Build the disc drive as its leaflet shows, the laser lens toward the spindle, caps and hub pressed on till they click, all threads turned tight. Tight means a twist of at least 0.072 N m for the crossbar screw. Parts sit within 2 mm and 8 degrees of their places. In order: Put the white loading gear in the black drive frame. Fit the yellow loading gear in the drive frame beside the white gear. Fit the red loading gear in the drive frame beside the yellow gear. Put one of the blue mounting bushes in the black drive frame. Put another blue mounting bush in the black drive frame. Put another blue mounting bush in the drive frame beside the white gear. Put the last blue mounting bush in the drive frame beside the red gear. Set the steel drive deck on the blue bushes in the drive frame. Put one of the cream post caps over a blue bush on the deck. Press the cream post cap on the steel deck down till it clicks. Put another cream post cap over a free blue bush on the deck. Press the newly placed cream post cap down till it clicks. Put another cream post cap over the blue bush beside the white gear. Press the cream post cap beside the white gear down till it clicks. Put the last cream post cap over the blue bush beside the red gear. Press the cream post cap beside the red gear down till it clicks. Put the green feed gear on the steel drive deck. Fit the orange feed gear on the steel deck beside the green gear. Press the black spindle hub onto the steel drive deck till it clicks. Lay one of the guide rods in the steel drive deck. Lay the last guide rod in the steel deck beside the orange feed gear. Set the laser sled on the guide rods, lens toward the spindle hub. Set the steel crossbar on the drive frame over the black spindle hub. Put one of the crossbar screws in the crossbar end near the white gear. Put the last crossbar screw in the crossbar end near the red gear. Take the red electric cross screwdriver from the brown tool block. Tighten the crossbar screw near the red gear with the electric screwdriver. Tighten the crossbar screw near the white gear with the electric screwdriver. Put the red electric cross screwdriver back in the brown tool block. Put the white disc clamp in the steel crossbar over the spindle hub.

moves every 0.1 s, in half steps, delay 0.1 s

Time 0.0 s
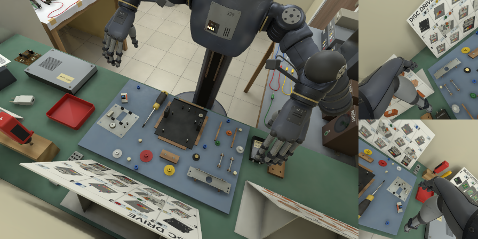C557 R465616388500600500454500411096t515488623i521606624m504606625r487607622l472604602e426597467 L571615309500600500545500589096t515512623i521394624m504394625r487393622l472396602e643616348

hold
B501500506
B504500521
L502500499 B508500540
R504500494 L505502496 B510500553
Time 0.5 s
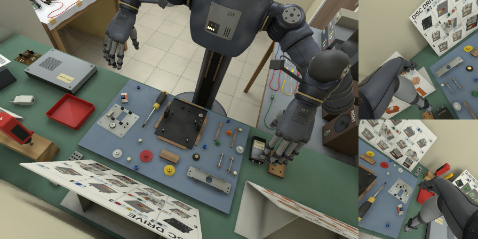C557 R467616383500600500458500409096t515488623i521606624m504606625r487607622l472604602e425597463 L577615309500600500542500591096t515512623i521394624m504394625r487393622l472396602e645616350

B510501555
B509500548
B506500531
R495500505 B502500512
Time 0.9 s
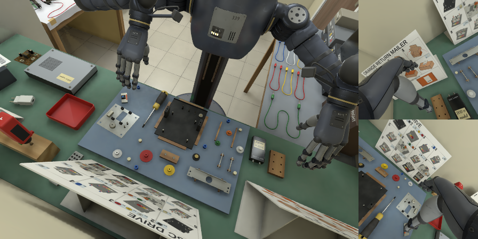C557 R480616364500600500472500404096t515488623i521606624m504606625r487607622l472604602e425597436 L599615307500600500527500596096t515512623i521394624m504394625r487393622l472396602e661616360

L493498503
R497500505 L494498503
hold
hold
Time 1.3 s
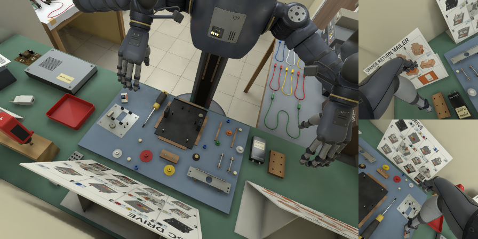C557 R480616364500600500473500404096t515488623i521606624m504606625r487607622l472604602e426597433 L600615308500600500527500596096t515512623i521394624m504394625r487393622l472396602e662616361

hold
hold
hold
hold
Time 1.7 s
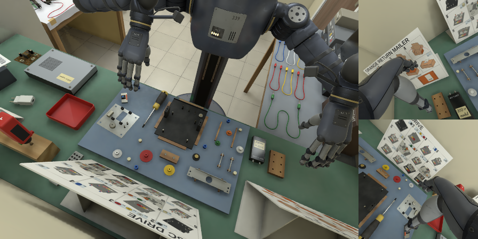C557 R480616364500600500473500404096t515488623i521606624m504606625r487607622l472604602e426597433 L600615308500600500527500596096t515512623i521394624m504394625r487393622l472396602e662616361

Ri501500500r500489501l500498501
Ri502500500m501500500r500458494l502476507
Rm502500500r502436467l506446496
Ri502500500m502500500r503449447l507439468
Rr502476456l504462454
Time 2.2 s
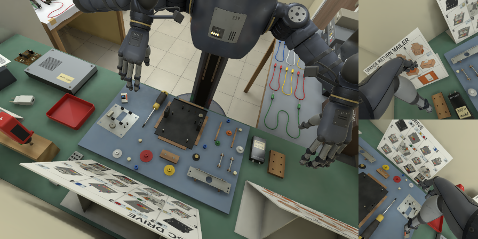C557 R480616364500600500473500404096t515488623i523605624m505606625r488563614l474578609e426597433 L600615308500600500527500596096t515512623i521394624m504394625r487393622l472396602e662616361

Rl502488463
Rl500500483
Rt500501500i500499500m500499500r500501495l501500494
R497504496t500509501i500488501m500491500
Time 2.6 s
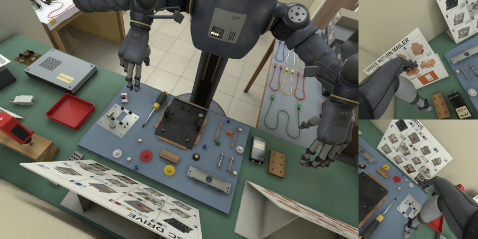C557 R480616364500600500473500404096t515488623i524605624m506606625r490539570l479539562e426597433 L600615308500600500527500596096t515512623i521394624m504394625r487393622l472396602e662616361

R494510489t500511501i500485501m500488500
R492518481500498500500t500515501i500487500m500488500
R489526476500494500500t500513500i500489500m500488500
R486532468498492500500t500513500i500488500m500488500
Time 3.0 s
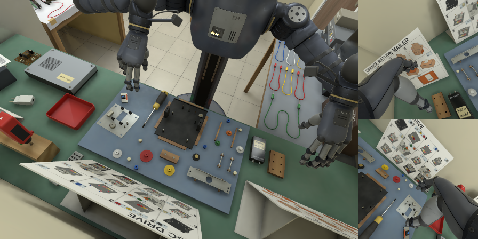C557 R479618362500600500474500403079t515499624i524591625m506595625r490540566l479539559e426598433 L600615308500600500527500596096t515512623i521394624m504394625r487393622l472396602e662616361

R482536461498492500500t500514500i500487500m500488500
R482540457498490500500t500513500i500488500m500488500
R482542457498488498500t500511500i500495500m500488500
R482544457498488498500t500502500i500495500m500495500
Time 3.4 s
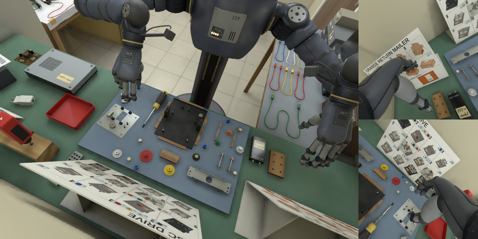C557 R475626353500600500480500402048t515516624i524576625m506580625r490540566l479539559e426602434 L600615308500600500527500596096t515512623i521394624m504394625r487393622l472396602e662616361

R479544455496488501500t500502500m500495500
R479544455496488501500t500502500
R480542457498490500500t501515497i499493499m500492498r500500498l500501498
R482542457498490500500t500504499i500498499m500498499r500500499l500501500
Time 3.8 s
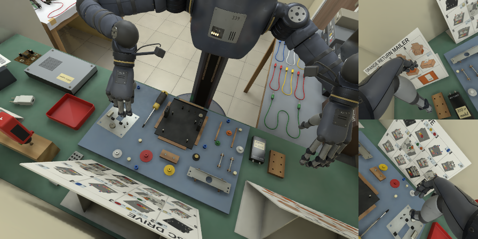C557 R470636343500600498490498401036t515521624i524571625m506572625r490540566l479539559e427606433 L600615308500600500527500596096t515512623i521394624m504394625r487393622l472396602e662616361

R481542455498488500500t500498500i500501500m500501500r500500501l500500501
R479544455498488500500r500500501
R479544455498488500500
R482544457496488501500e509512482
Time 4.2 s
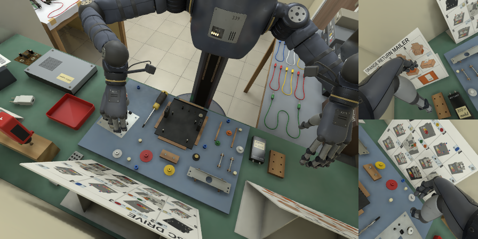C557 R466645334500600497498497400032t515524624i524570625m506571625r490540566l479539560e428610430 L600615308500600500527500596096t515512623i521394624m504394625r487393622l472396602e662616361

R482544457496488501500
R482544459498490500500
R483546463498490500500
R486546470498492500500
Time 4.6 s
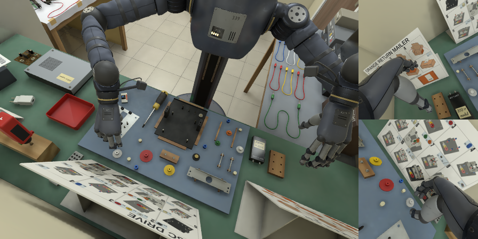C557 R462655324500600496507496400034t515522624i524571625m506571625r490540566l479539560e431613425 L600615308500600500527500596096t515512623i521394624m504394625r487393622l472396602e662616361

R490542480498494500500
R494534489
R497528496
R500516498
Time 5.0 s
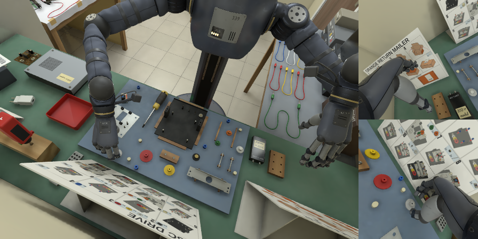C557 R459664319501600495512495401034t515522624i524571625m506571625r490540566l479539560e433617422 L600615308500600500527500596096t515512623i521394624m504394625r487393622l472396602e662616361

R500506500
hold
hold
R500512500t500505500i500496500m500496500
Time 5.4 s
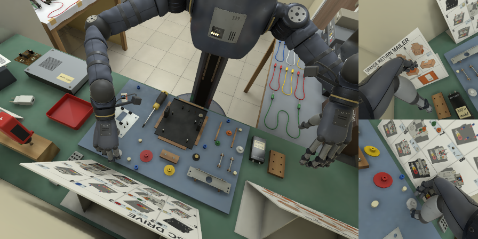C557 R459667319500600495512495401034t515522624i524571625m506571625r490540566l479539560e433618422 L600615308500600500527500596096t515512623i521394624m504394625r487393622l472396602e662616361

R500522500
R502518500500498498500i500496500m500496500
R502508500t500504500i500496500m500496500
R500504500i500496500m500496500
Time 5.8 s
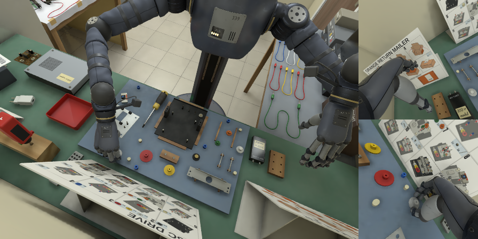C557 R459670319501600495513495401025t515527624i524567625m506567625r490540566l479539560e434619422 L600615308500600500527500596096t515512623i521394624m504394625r487393622l472396602e662616361

Rt500503500i500495500m500496500
Rt500503500i500495500m500496500
Rt500503500i500495500m500495500
Rt500503500i500495500m500496500
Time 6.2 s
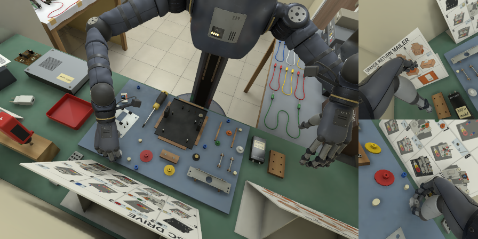C557 R459670319501600495513495401016t515530624i524561625m506562625r490540566l479539560e434620422 L600615308500600500527500596096t515512623i521394624m504394625r487393622l472396602e662616361

Rt500504500i500501500m500496500
Rt500501500m500495500
Rt500499500
Rt500501500i500499500m501500500
